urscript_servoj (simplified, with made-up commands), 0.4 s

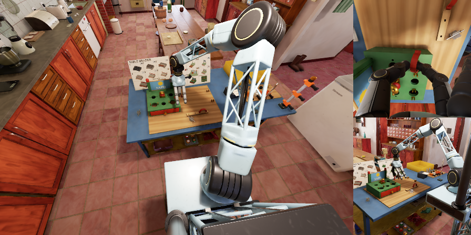R joints 23 43 42 100 -35 52 -149, 731 83 170, -1 -1 -100, -100 -6 1, 8, tips 0 -16 176, 30 124 157, 0 14 178, -30 124 157. Torso joints 560. Base. Camera 11 194 860, 57 -8 -82, -14 -99 0
servoj([0.3952, 0.7445, 0.7325, 1.7408, -0.6141, 0.9146, -2.6035])
rq_move(242)
set_thumb([0.000, -0.016, 0.176])
set_index([0.030, 0.124, 0.157])
set_middle([0.000, 0.014, 0.178])
set_ring([-0.030, 0.124, 0.157])
set_torso([0.560])
set_base([0.000, 0.000, 0.0000])

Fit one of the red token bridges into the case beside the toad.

servoj([0.4866, 0.7060, 0.7289, 1.8773, -0.6348, 0.8248, -2.6415])
rq_move(241)
set_index([0.030, 0.125, 0.157])
set_middle([0.000, 0.015, 0.179])
set_base([0.000, 0.000, -0.0001])
